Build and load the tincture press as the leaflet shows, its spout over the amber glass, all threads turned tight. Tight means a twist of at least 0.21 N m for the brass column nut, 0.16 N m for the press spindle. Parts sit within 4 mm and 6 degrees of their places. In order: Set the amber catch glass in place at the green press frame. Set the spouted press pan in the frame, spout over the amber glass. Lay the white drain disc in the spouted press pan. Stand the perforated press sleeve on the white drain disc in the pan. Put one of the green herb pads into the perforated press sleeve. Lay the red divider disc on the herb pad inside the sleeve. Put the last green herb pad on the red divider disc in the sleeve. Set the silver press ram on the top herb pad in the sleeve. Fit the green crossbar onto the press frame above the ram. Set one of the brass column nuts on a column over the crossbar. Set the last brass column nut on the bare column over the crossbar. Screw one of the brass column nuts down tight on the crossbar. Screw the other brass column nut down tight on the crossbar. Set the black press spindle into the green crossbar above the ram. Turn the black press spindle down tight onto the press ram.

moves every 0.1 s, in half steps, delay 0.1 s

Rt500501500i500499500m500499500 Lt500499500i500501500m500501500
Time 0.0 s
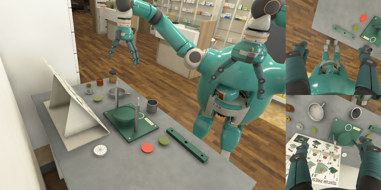C531 R483571451501600500587499451126t500425646i512574647m488574647e519529514 L581561375500600500413500549126t500575645i512426647m488426647e653519363

Rt500509500i500491500m500491500 L507508491500496500500t500491500i500509500m500509500
Rt500512500i500488500m500488500 L521520477500490500500t500488500i500512500m500512500
Rt500511500i500489500m500489500 L538538455500480500500t500489500i500511500m500511500
Rt500508499i500490499m500490499 L555556435500472500500t500491500i500511500m500511500
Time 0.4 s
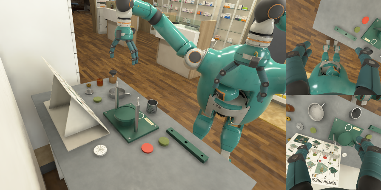C531 R483571451501600500587499451112t500435646i512564647m488564647e519529514 L584564371500600500411500545113t500566646i512436647m488436647e656520361

Rt500507500i500489500m500489500 L567566420500462500500t500493500i500511500m500511500
Rt500506500i500489500m500489500 L572570417500456500500t500494500i500511500m500511500e581530467
Rt500506500i500488500m500488500 L574572415500454500500t500494500i500511500m500511500e580530472
Rt500507500i500489500m500489500 L572572417500452500500t500494500i500511500m500511500e576532478
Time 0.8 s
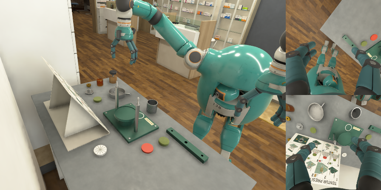C531 R483571451501600500587499451092t500443646i512552647m488552647e519529514 L599578355500600500402500518092t500557646i512448647m488448647e671526353

Rt500507500i500490500m500490500 L572572415500450500500t500493500i500511500m500511500e571536481
Rt500508500i500495500m500495500 L572572415500450500500t500492500i500504500m500504500e566534487
Rt500509500i500497500m500497500 L572572415500450500500t500491500i500505500m500505500
Rt500509500 L572572417500452500500t500491500i500504500m500504500
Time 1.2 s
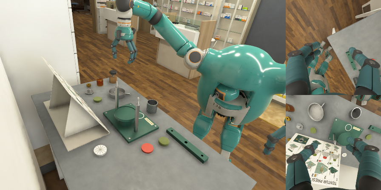C531 R483571451501600500587499451073t500451646i512542647m488542647e519529514 L614594337500600500402500481074t500549646i512458647m488458647e686533349

Rt500499500i500496500m500496500 L572572417500456500500t500496500i500500499m500500499
Rt500500499i500499500m500499500 L569568419498460500500t500500499i500503500m500503500
Rt500501500i500499500m500499500 L560558431498468500500t500497500i500501500m500501500
Rt500507500i500498500m500498500 L545542448498478500500t500498499i500502500m500502500
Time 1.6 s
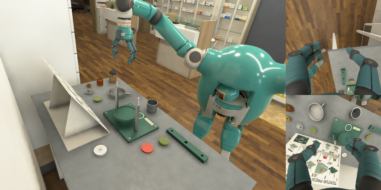C531 R483571451501600500587499451068t500455646i512539647m488539647e519529514 L629609319500600500413500451066t500544646i512461647m488461647e697541347

Rt500501500i500500499m500500499 L526526469500488500500t500495500i500504500m500504500e510506501
Rt500502500i500501500m500501500 L510510487500494500500t500499500i500501500m500501500
L500500498t500495500i500504500m500504500
Lt500499500i500499500m500499500
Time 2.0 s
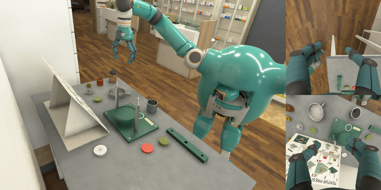C531 R483571451501600500587499451064t500458646i512539646m488539646e519529514 L634614313500600500417500444060t500540645i512463647m488463647e700544347

hold
hold
R500502500500498500500
R498504502498494498500
R498506502496488497500
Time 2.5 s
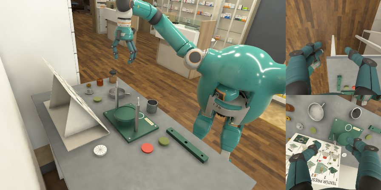C531 R483571451501600500588499452064t500459646i512540647m488540647e519529514 L634614314500600500417500444059t500539645i512463647m488463647e700544347

R498508502496484497500e491514507
R498510502497478496500e487520506
R496512499495474495500e485522504
R496516497495470495500e485524504
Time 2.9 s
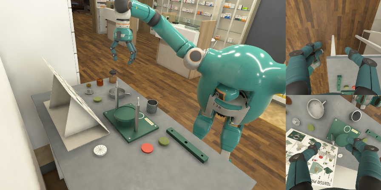C531 R482573451504600497593495464064t500459646i512540647m488540647e517532515 L634613314500600500417500444059t500539645i512463647m488463647e700543348

R499516494493464495500e484526502
R501518490493460495500e482528500
R502518486491456495500e480530497
R502520482491450495500e479530493
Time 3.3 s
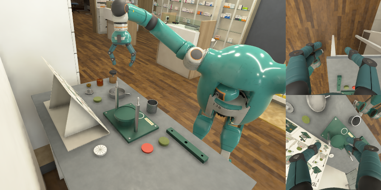C531 R482577449509599494599490491064t500459646i512540647m488540647e514538516 L634614314500600500417500444059t500539645i512463647m488463647e700544347

R505518478490446497500e478530487
R508518473490444497500e478528483
R510514467490440499500e479524479
R511512463488438500500e479520475
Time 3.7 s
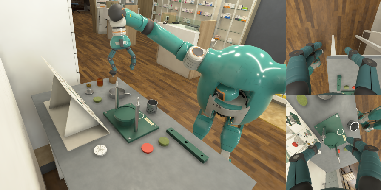C531 R484581444516598491594488532064t500459646i512540647m488540647e509544513 L634614314500600500417500444059t500539645i512463647m488463647e700544347

R514508459488436500500e480518469
R518504458490434503500
R520498458491434505500
R520492458491434507500e489502464
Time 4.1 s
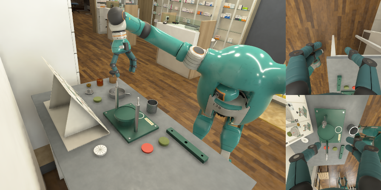C531 R487582435519598491568493573064t500459646i512540647m488540647e505548507 L634614314500600500417500444059t500539645i512463647m488463647e700544347

R520490458491434507500e489494460
R521484461493436509500e493486463
R521482464494438511500e495486463
R519478466494440511500e498482467
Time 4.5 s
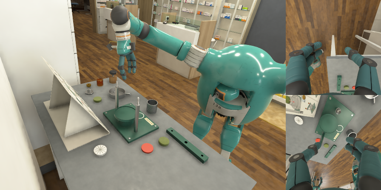C531 R491579427516598494527501596064t500459646i512540647m488540647e503547499 L634614314500600500417500444059t500539645i512463647m488463647e700543347

R518478470496444512500e500480470
R518474474496450512500e503476474
R515474478499454510500e505476476
R512474483499458510500e505478478
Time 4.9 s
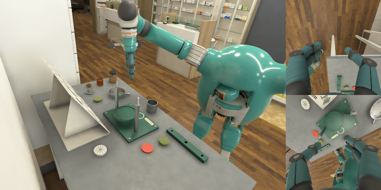C531 R495574421510599497486504599064t500459646i512540647m488540647e503542492 L634614314500600500417500444059t500539645i512463647m488463647e700543347

R512476487501462510500e506478485
R510480489501468510500e506480487
R507482491501474508500e506482489
R507486493501480506500e505486491
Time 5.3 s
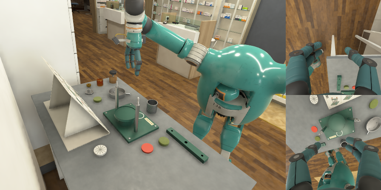C531 R497569418503600499461502592064t500459646i512540647m488540647e504538488 L634613314500600500417500444059t500539645i512463647m488463647e700543347

R505488495501486504500e505490495
R502492498499490504500
hold
R500500500
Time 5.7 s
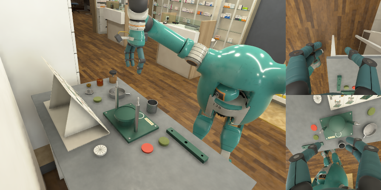C531 R498567417500600500451500587064t500459646i512540647m488540647e505535487 L634614314500600500417500444059t500539645i512463647m488463647e700544347

hold
hold
B500499498
B502495493
B504490486
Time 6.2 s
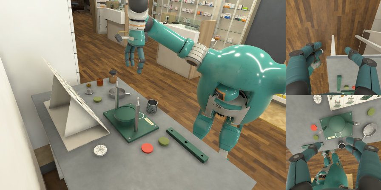C531 R498567418500600500452500588064t500459646i512540647m488540647e505536487 L634614314500600500417500444059t500539645i512463647m488463647e700544347

B506484479
B508479472
B509474466
B510471461
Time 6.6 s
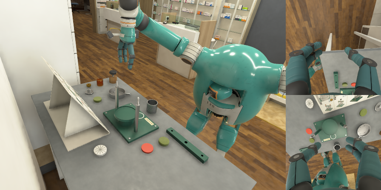C531 R487567429500600500458500591064t500459646i512540647m488540647e499536496 L615614316500600500413500450059t500539645i512463647m488463647e686544345

B511468456
B512465453
B513463451
B513462450
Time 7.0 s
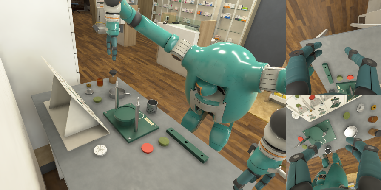C531 R468567453500600500471500596064t500459646i512540647m488540647e490536517 L580614323500600500407500462059t500539645i512463647m488463647e656544343

B513462449
B513463450
B512465452
B511468455
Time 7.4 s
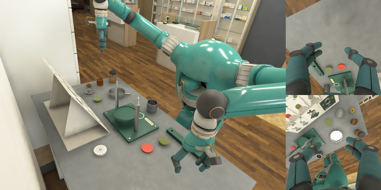C531 R451567482500600500485500599064t500459646i512540647m488540647e482536542 L542614338500600500403500476059t500539645i512463647m488463647e620544346

B510471460
B510474465
B508478471
B506483477
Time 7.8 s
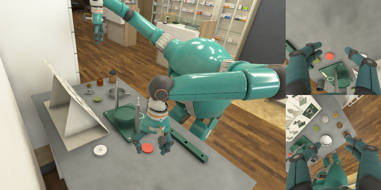C531 R441567506500600500497500600064t500459646i512540647m488540647e479536564 L515613352500600500401500488059t500539645i512463647m488463647e592544352

B504488484
B503494491
hold
hold
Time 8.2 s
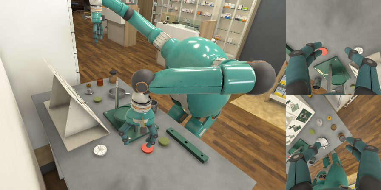C531 R438567516500600500501500600064t500459646i512540647m488540647e478536573 L506613358500600500400500492059t500539645i512463647m488463647e580544355

hold
hold
hold
hold
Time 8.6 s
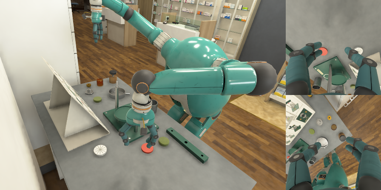C531 R438567515500600500501500600064t500459646i512540647m488540647e478536573 L506613358500600500400500492059t500539645i512463647m488463647e580544355

hold
hold
R500520500
R500544500
R500574502
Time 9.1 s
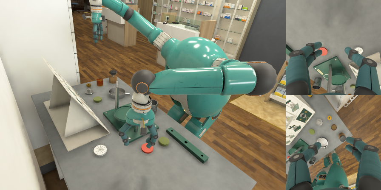C531 R438568515500600500501500600064t500459646i512540647m488540647e478536573 L506614358500600500400500492059t500539645i512463647m488463647e580544355

R500596502
R500610502
R500616502
R502620502
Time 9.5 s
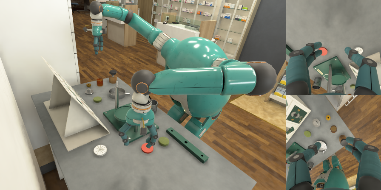C531 R438588515500600500501500600064t500459646i512540647m488540647e479542577 L506614358500600500400500492059t500539645i512463647m488463647e580544355

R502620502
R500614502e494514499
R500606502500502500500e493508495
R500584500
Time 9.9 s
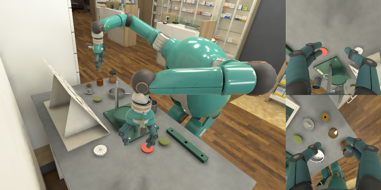C531 R438613516500600500501500600064t500459646i512540647m488540647e478546579 L506614358500600500400500492059t500539645i512463647m488463647e580544355

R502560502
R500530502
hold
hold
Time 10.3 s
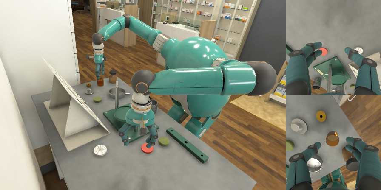C531 R438627516500600500502500600064t500459646i512540647m488540647e476548578 L506614358500600500400500492059t500539645i512463647m488463647e580544355

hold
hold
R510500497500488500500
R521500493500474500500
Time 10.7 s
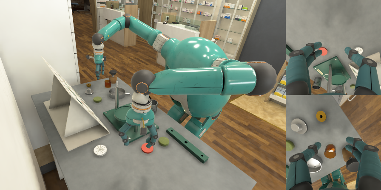C531 R438627516500600500502500600064t500459646i512540647m488540647e476548578 L506614358500600500400500492059t500539645i512463647m488463647e580544355

R532500490500456500500
R538500489500442500500
R542500487500434500500
R540500487500436500500
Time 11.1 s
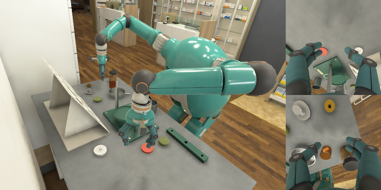C531 R444627514500600500472500596064t500459646i512540647m488540647e477548579 L506614358500600500400500492059t500539645i512463647m488463647e580544355

R536500489500448500500
R527500492500464500500
R515500496500480500500
hold
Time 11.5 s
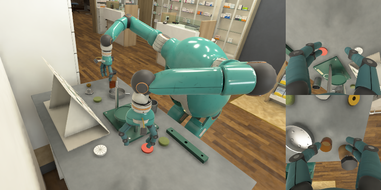C531 R452627512500600500438500578064t500459646i512540647m488540647e478549580 L506614358500600500400500492059t500539645i512463647m488463647e580544355

hold
R500500500
Rt500504500i500496500m500496500
R506504499500492500500t500505500i500495500m500495500
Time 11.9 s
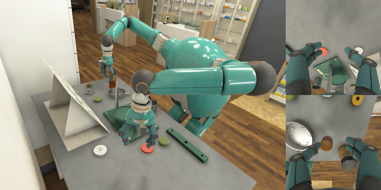C531 R452627512500600500435500576064t500459646i512540647m488540647e478549580 L506614358500600500400500492059t500539645i512463647m488463647e580544355

R510506497500482500500t500501500i500499500m500499500
R519508494500470500500t500505499i500496499m500496499
R525508493500460500500t500501500i500499500m500499500
R527508494500454500500t500506499i500495499m500495499e499494494
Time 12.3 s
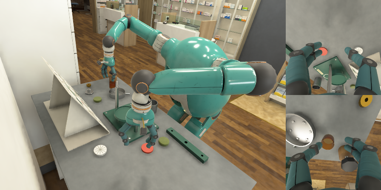C531 R455628511500600500424500565056t500463645i512536646m488536646e478549580 L506614358500600500400500492059t500539645i512463647m488463647e580544355

R525506493500454498500t500500501i500499500m500499500
R521506495500464500500
R516512498500476500500t500498500
R506530499500488500500
